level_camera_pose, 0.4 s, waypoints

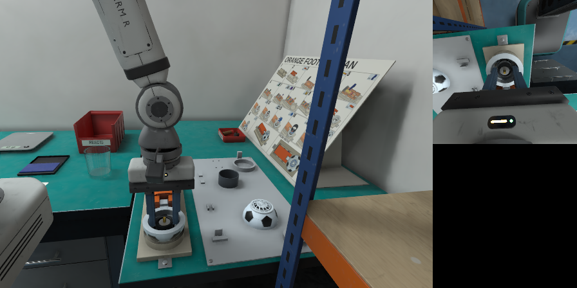R -86 305 384, 0 100 0, -98 0 -20, 33. Base. Camera 359, 2 36 93, 100 -5 0
R478576346500600500402500480033 B500500500

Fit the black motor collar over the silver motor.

R478578346500600500402500480000
